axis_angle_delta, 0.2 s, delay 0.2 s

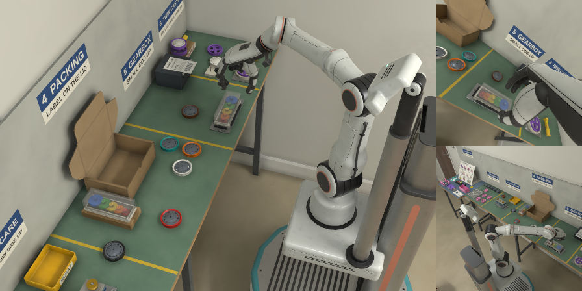R 482 -246 135, 4 1 -100, 100 -1 4, 68, tips 21 21 177, 34 111 178, 9 111 178, -14 57 93, -30 55 84. Base. Camera 43 1178 1380, 23 -65 -72, -94 -33 -1

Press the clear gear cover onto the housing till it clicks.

done
